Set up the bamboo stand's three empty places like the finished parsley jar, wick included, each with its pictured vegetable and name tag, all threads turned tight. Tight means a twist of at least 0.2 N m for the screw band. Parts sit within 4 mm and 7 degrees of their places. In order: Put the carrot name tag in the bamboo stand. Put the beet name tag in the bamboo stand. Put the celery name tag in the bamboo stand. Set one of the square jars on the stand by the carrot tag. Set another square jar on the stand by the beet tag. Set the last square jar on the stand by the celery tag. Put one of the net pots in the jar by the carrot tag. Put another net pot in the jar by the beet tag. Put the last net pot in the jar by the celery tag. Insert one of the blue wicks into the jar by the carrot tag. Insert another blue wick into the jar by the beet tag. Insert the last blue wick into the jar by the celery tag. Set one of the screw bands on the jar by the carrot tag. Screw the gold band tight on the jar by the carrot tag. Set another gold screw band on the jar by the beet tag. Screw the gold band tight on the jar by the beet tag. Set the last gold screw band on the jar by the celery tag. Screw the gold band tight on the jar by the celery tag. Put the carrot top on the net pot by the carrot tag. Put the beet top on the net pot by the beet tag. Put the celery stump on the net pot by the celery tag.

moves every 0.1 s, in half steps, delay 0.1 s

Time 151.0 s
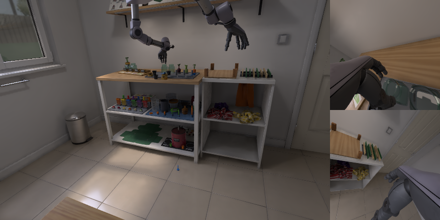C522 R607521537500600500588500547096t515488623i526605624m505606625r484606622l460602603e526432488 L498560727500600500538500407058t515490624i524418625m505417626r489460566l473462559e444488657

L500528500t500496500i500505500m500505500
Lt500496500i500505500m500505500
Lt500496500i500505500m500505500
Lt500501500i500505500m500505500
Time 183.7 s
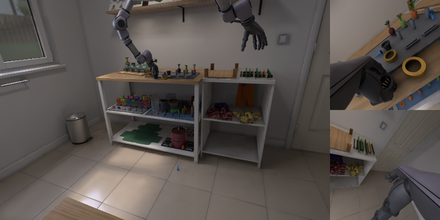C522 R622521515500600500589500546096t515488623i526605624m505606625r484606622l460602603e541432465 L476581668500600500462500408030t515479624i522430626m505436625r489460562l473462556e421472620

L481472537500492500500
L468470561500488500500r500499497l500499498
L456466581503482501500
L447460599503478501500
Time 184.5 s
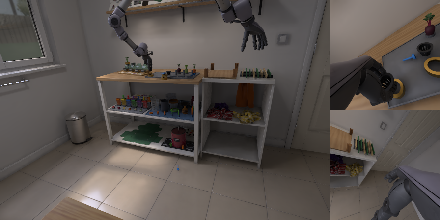C522 R622521515500600500589500546096t515488623i526605624m505606625r484606622l460602603e541432465 L461566697501600499483499402030t515479624i522431625m505436625r488458557l472461551e407464637

L440456611501474502500
L440456611503474501500
L440458611503476501500
L438464612501476502500
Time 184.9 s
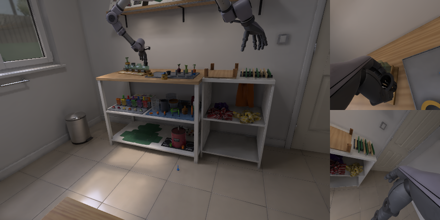C522 R622521515500600500589500546096t515488623i526605624m505606625r484606622l460602603e541432465 L448557720500600499500499400030t515479624i522431625m505436625r488458556l472461551e400454659

L441474609501476502500
L443486605501476502500
L442494603501476502500
L454498586500480500500
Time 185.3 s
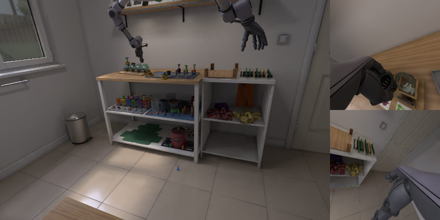C522 R622521515500600500589500546096t515488623i526605624m505606625r484606622l460602603e541432465 L436552743500600500518500402030t515479624i522431625m505436625r488458556l472461551e400444678

L466500562502486499500
L478506540503492501500
L486510525501494502500
L495510512
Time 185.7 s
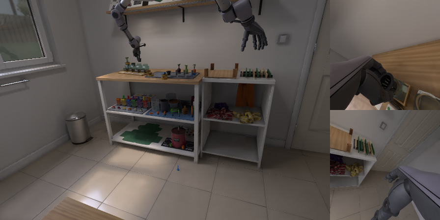C522 R622521515500600500589500546096t515488623i526605624m505606625r484606622l460602603e541432465 L428552757500600500528500404030t515479624i522431625m505436625r488458556l472461551e405445684

L497504504
hold
hold
hold
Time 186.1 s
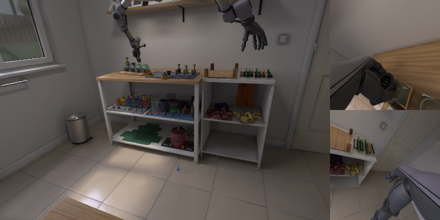C522 R622521515500600500589500546096t515488623i526605624m505606625r484606622l460602603e541432465 L427553759500600500530500405030t515479624i522431625m505436625r488458556l472461551e406447684

hold
hold
L496510500
L492522502
L496532500
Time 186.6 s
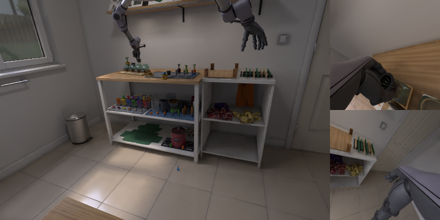C522 R622521515500600500589500546096t515488623i526605624m505606625r484606622l460602603e541433465 L426555759500600500530500405030t515479624i522431625m505436625r488458556l472461551e407450682

L498532501t501493499i500504499m500503499r500499499l500499500
L499522498t500498500i500501500m500501500r500499500
Lt500501500i500499500m500499500r500501500l500501500
Lr500501501l500501500
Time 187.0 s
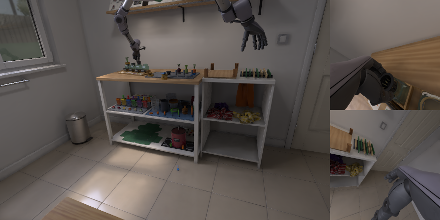C522 R622521515500600500589500546096t515488623i526605624m505606625r484606622l460602603e541433465 L426559759500600500530500404031t515480625i523430625m505436625r488457556l472460551e410455680

Li500499500m500498500
Lt500501500i500498500
Lt500502500i500497500m500496501
Lt500504500i500495500m500494501
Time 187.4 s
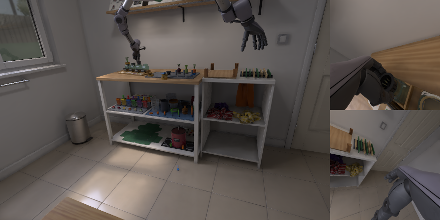C522 R622521515500600500589500546096t515488623i526605624m505606625r484606622l460602603e541433466 L426559759500600500530500404034t515481625i523429625m505435624r488458557l472461551e410455680

Lt500503500m500493501
Lt500501500i500498500m500493502
Lm500493502
L500502500i500499500m500488502r500501504l500501504
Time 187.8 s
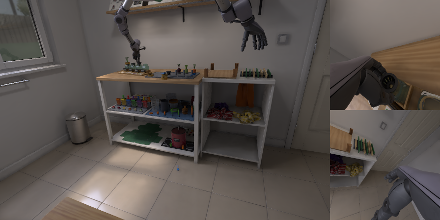C522 R622521515500600500589500546096t515488623i526605624m505606625r484606622l460602603e541433465 L426559759500600500530500405041t515484624i523425625m505431624r488458557l472461551e410455680

L500504500t500499500m500487501r500501505
L500506500t500501500i500497500m500485501r500501506l500501505
Lt500500499i500499500r500501505l500501505
Lt500503500i500496500m500496500
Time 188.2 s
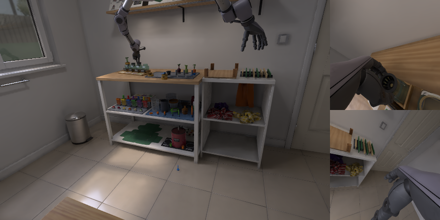C522 R622521515500600500589500546096t515488623i526605624m505606625r484606622l460602603e541433465 L426560759500600500530500405049t515484624i523422625m505417626r489459563l473462556e410456680

L500500500t500505500i500495500m500501500r500500502
Lm500502500l500500501
Lt500502500i500498500m500502500r500500501
hold
hold
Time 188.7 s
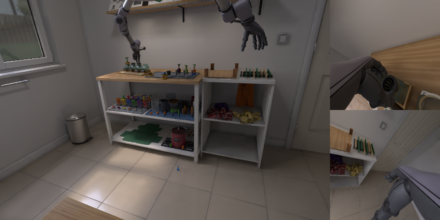C522 R622521515500600500589500546096t515488623i526605624m505606625r484606622l460602603e541432465 L426560759500600500530500405056t515489624i524418626m505417626r489460566l473463559e410456680

L500484500
L502470499
L510468493
L526476480500502500500t500502500i500499500m500499500
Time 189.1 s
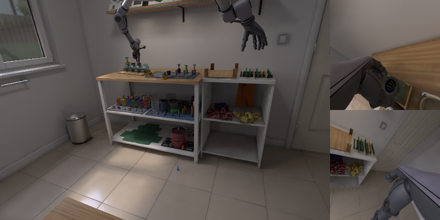C522 R622521515500600500589500546096t515488623i526605624m505606625r484606622l460602603e541432465 L426556759500600500530500405056t515489624i524418626m505417626r489460566l473463559e408452681

L549486464500504500500t500505500i500495500m500495500
L569494450500504500500
L592502433500506500500
L603504425500506500500
